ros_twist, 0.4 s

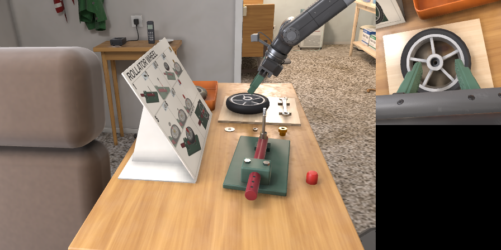R 577 -311 83, 47 -21 -86, -42 -91 0, 54. Camera 952 790 457, -12 -91 -41, -99 15 -4

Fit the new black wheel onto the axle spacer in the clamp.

twist: {linear: {x: 0.024, y: 0.003, z: -0.031}, angular: {x: 0.00, y: -0.01, z: 0.01}}
gripper: {position: 0.054}
